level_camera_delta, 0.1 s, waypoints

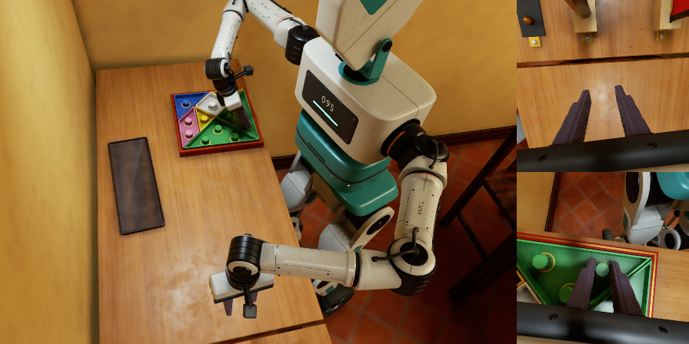R 45 1051 1046, 39 91 9, 23 0 -97, 23. L 34 978 364, 0 100 0, -95 0 -31, 40. Base. Camera 1096, 6 79 62, 100 -8 0

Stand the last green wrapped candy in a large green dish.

R500504500500500500510 L500500500 B500500500
